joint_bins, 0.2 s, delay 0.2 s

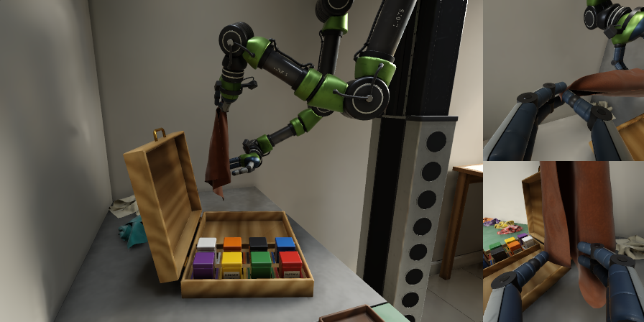R joints 7 -2 64 83 -87 -22, 498 -57 164, 72 67 -17, 68 -73 0, 43, tips 0 -31 146, 12 29 147, -12 29 147. L joints -11 9 113 25 -108 -54, 524 -30 402, 22 -89 -41, -10 40 -91, 0, tips 0 3 146, 12 -4 147, -12 -4 147. Torso joints 832. Base. Camera 530 827 399, -8 -97 -22, -100 9 0

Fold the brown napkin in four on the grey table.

128 128 128 128 128 128 60 128 128 129 128 126 128 128 127 128 128 128 128 128 128 128 0 128 128 128 128 128 128 128 128 128 128 128 128 128
